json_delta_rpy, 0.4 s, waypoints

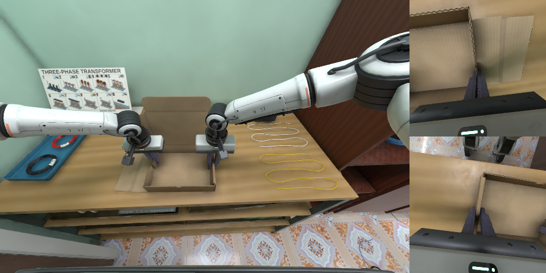R 446 -31 32, 0 3 -100, -1 100 3, 14. L 483 215 17, 18 1 -98, -5 100 0, 2. Base. Head 0 47. Camera 148 -1 528, 68 0 -73, 0 -100 0

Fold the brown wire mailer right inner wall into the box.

{"right": {"position": {"x": 1.0, "y": -1.1, "z": 4.0}, "rotation": {"roll": -1.1, "pitch": 0.0, "yaw": 0.0}, "grip": 0.31}, "left": {"position": {"x": -0.8, "y": 1.4, "z": -10.7}, "rotation": {"roll": 0.1, "pitch": 0.1, "yaw": 0.1}, "grip": 0.00}, "head": {"pan": 0.0, "tilt": -0.1}}
